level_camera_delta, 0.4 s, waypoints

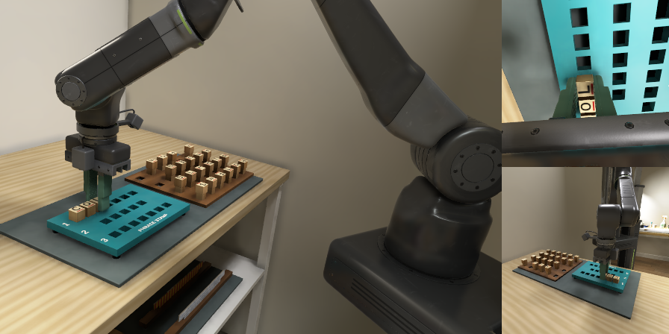R -242 356 690, 0 100 0, 91 0 -42, 19. Base. Camera 403, 5 34 94, 99 -13 0

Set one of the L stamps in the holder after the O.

R500499500500500500514 B500500500
